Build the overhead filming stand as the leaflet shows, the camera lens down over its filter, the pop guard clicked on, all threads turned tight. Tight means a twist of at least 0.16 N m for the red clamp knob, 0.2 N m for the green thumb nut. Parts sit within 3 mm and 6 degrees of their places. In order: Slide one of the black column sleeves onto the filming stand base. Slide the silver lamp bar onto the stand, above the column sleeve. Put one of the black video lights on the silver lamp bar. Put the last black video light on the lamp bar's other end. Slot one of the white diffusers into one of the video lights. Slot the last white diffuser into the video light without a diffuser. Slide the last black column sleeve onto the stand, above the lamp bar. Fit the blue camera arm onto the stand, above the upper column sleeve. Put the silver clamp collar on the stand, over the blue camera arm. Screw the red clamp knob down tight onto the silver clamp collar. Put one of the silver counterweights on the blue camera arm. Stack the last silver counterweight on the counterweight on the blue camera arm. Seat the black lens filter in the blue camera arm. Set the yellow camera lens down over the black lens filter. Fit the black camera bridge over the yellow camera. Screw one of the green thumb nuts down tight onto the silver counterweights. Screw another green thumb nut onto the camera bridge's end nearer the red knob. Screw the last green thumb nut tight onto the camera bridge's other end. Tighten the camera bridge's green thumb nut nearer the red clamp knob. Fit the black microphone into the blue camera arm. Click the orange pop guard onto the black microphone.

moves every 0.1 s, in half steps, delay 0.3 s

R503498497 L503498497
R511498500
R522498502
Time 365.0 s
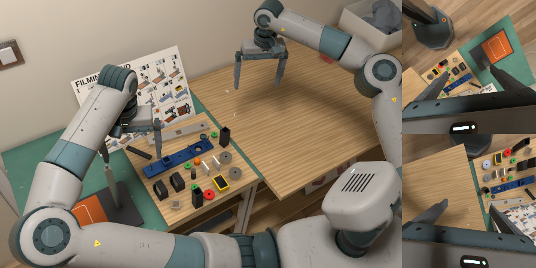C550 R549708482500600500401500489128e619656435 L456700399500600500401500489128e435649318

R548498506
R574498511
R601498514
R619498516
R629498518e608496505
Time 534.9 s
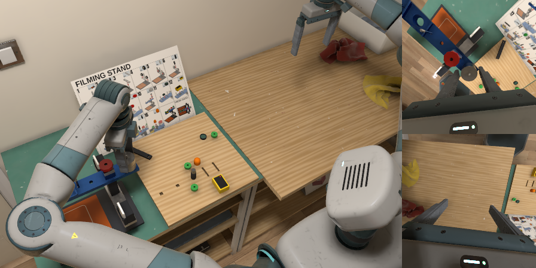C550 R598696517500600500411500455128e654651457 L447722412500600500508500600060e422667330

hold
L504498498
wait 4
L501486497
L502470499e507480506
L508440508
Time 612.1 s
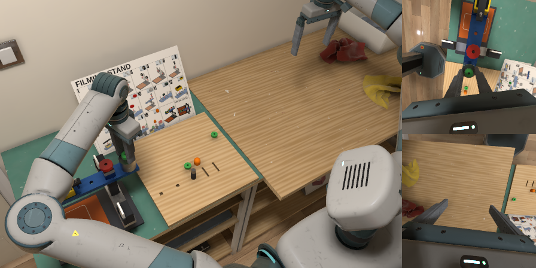C550 R598696517500600500411500455128e654651457 L447716411500600500412500547035e424661330

L501498497500362500500
L501498497500362500500
L502498499500362500500e509478501
L502498499500362500500
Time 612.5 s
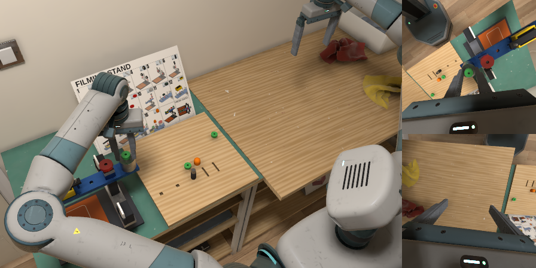C550 R598696517500600500411500455128e654651457 L447716411500600500406500465035e425657329

L501498497500360500500e512474502
L501498497500360500500
L501498497500360500500e513474501
L502498499500362500500
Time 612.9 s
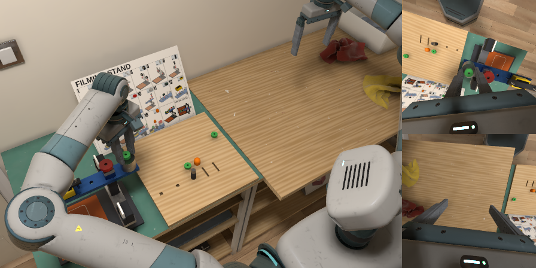C550 R598696517500600500411500455128e654651457 L447716411500600500462500407035e427653328

L502496499500370500500
L501498497500408500500
L501498497501452502500
hold
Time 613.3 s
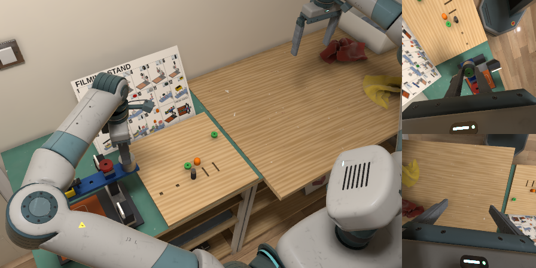C550 R598696517500600500410500455128e654651457 L448716411500600500544500410035e429649328

L501498497500496500465
hold
hold
hold
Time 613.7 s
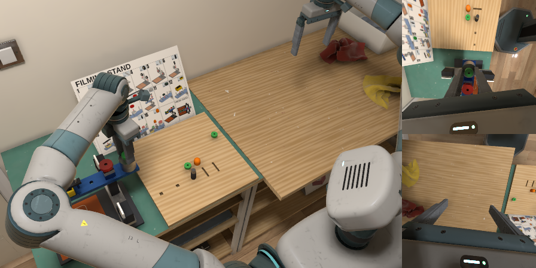C550 R598696517500600500411500455128e654651457 L448716411500600500569500428035e429648328

L501498497500508500500
L502498499500546500500e498504505
L502498499502590499500
L502498499502622499500
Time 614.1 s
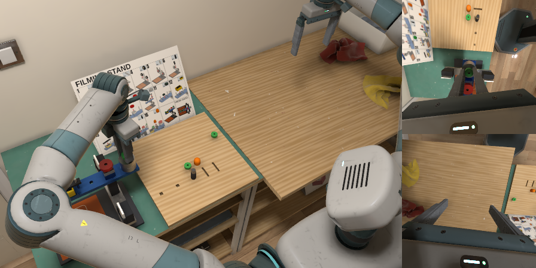C550 R598696517500600500411500455128e654651457 L447716411500600500569500427024e429648328

L501498497502634499500e490526508
L501498497502638499500
L501498497500638500500
L502498499500638500500e491524510
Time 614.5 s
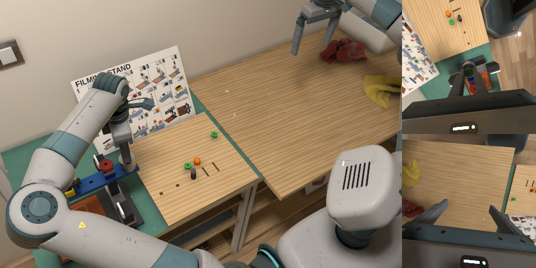C550 R598696517500600500411500455128e654651457 L447716411500600500513500401024e427651328

L502498499500638500500
L502498499499638498500e493520509
L501498497500638500500
L501498497500638500500
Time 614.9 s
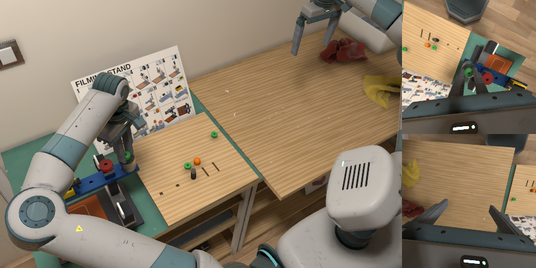C550 R598696517500600500411500455128e654651457 L447716411500600500436500423024e426655329

L501498497500638500500e495520509
L501498497499638498500
L501498497500638500500
L501498497500638500500e496518510
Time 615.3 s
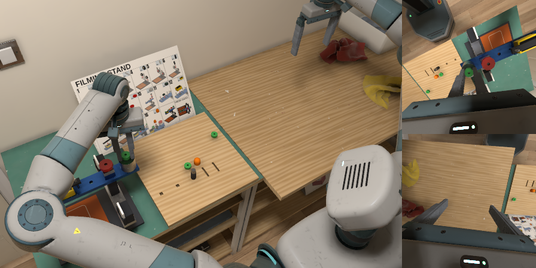C550 R598696517500600500410500455128e654651457 L447716411500600500400500496024e424659330

L501498497500638500500
L501498497500636500500
L501498497500636500500e498514510
L501498497500638500500
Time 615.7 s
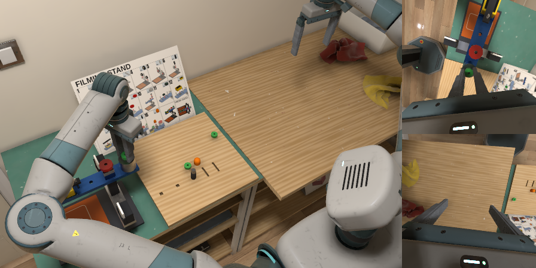C550 R598696517500600500411500455128e654651457 L448716411500600500429500571024e423663330

L501498497500638500500
L499498498500638500500e498516512
L499498498500632500500
L500498500501594502500
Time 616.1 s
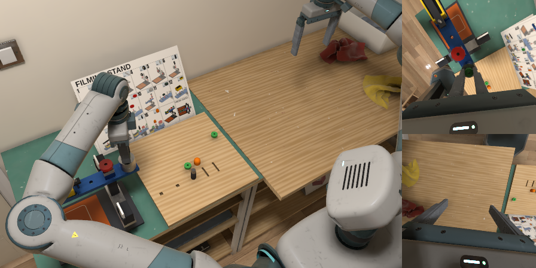C550 R598696517500600500411500455128e654651457 L448716411500600500503500600024e423666331

L500498500501550502500
hold
hold
hold
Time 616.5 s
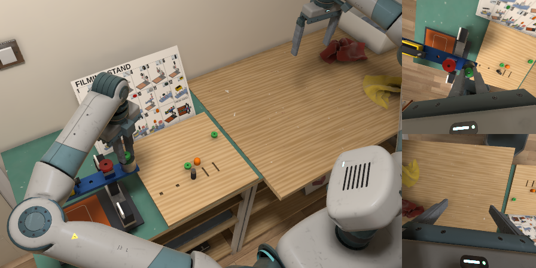C550 R598696517500600500411500455128e654651457 L448716411500600500559500581024e422668332

L498498501501502502511
hold
hold
L501498497500502500500
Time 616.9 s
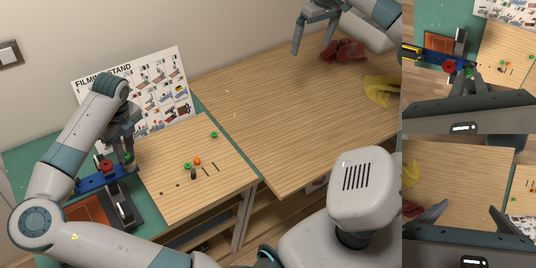C550 R598696517500600500411500455128e654651457 L448716411500600500560500580026e422668332

hold
hold
hold
hold
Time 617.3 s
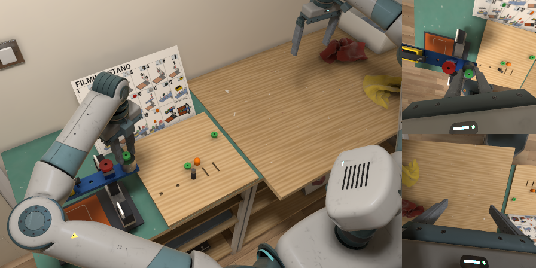C550 R598696517500600500411500455128e654651457 L447716411500600500561500579035e422668332

L502486499
L504468500500498500500
L514442507500486500500
L529428518500470500500e522454532
L555442538500438500500e531450554
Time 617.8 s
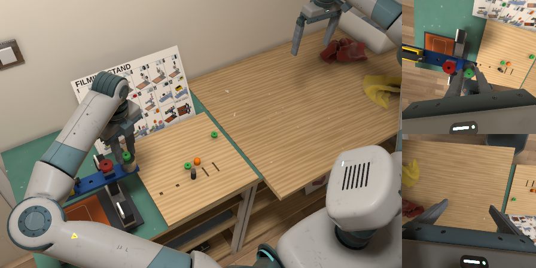C550 R598696517500600500410500455128e654651457 L447714411500600500561500579035e423667332

L579476554500412500507e536454567
L588528561500402500500
L583568561500406500500
L574596554500416500500
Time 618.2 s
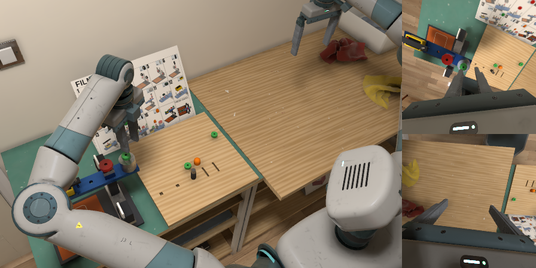C550 R598695517500600500411500455128e654651457 L455705417500600500534500594042e427659339

L567608548502422499500e518524564
L564612545503426501500e520526563
L565614542502428499500e520532563
L564614545502428499500e525538570
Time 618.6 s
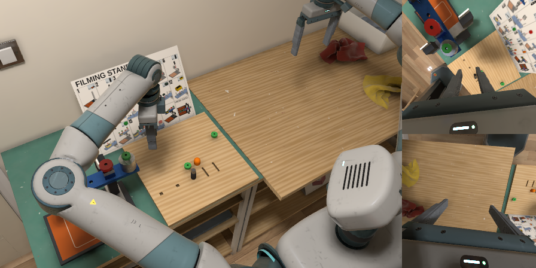C550 R598696517500600500411500455128e654651457 L469719427500600499481501598042e431660351

L563616543502428499500e527542571
L561616542502430499500e530546572
L560616540502432499500e535546574
L554612536502440499500
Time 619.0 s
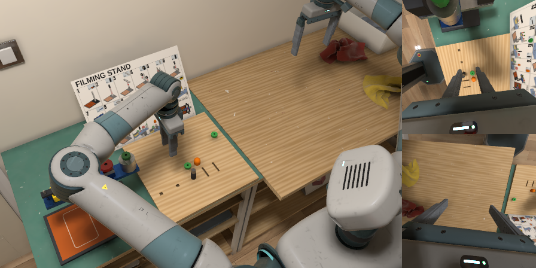C550 R598696517500600500410500455128e654651457 L480739435500600500441500581042e435665363

L543606530503450501500
L529582518503466501500
L517558510502480499500
L508530503
